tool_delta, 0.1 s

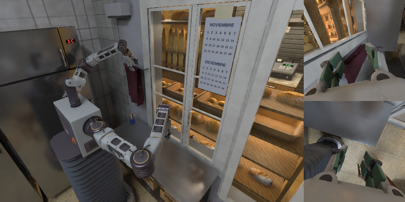R 57 789 859, 0 100 0, 70 0 -72, 49. L -179 423 1403, 30 87 40, -53 50 -69, 70. Camera 1944, -2 50 87, 100 4 0

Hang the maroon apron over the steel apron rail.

done
